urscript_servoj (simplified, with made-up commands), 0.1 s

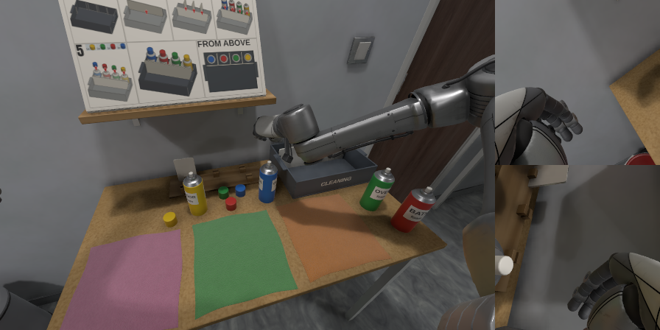R joints 96 72 -111 120 18 -48 46, 710 -261 183, 58 -47 -67, 65 76 3, 29, tips 15 28 134, 25 74 135, 6 73 135, -11 74 131. L joints 106 105 -92 123 -100 71 -131, 488 397 249, -3 14 -99, -99 -15 1, 69, tips 12 -8 134, 25 -93 135, 6 -93 135, -11 -94 131. Torso joints 604. Base. Head -15 38. Camera 138 -22 545, 76 -20 -62, -26 -97 0
right: servoj([1.6729, 1.2589, -1.9369, 2.0990, 0.3173, -0.8407, 0.7991])
right: rq_move(183)
right: set_thumb([0.015, 0.028, 0.134])
right: set_index([0.025, 0.074, 0.135])
right: set_middle([0.006, 0.073, 0.135])
right: set_ring([-0.011, 0.074, 0.131])
left: servoj([1.8566, 1.8316, -1.6094, 2.1531, -1.7534, 1.2476, -2.2875])
left: rq_move(86)
left: set_thumb([0.012, -0.008, 0.134])
left: set_index([0.025, -0.093, 0.135])
left: set_middle([0.006, -0.093, 0.135])
left: set_ring([-0.011, -0.094, 0.131])
set_torso([0.604])
set_base([0.000, 0.000, 0.0000])
set_head([-0.2622, 0.6633])

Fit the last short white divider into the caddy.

right: servoj([1.6716, 1.1587, -1.9281, 2.0970, 0.3708, -1.0331, 0.8810])
right: set_index([0.025, 0.073, 0.135])
left: servoj([1.8565, 1.8325, -1.6095, 2.1532, -1.7528, 1.2466, -2.2879])
left: rq_move(85)
set_base([0.000, 0.000, 0.0001])
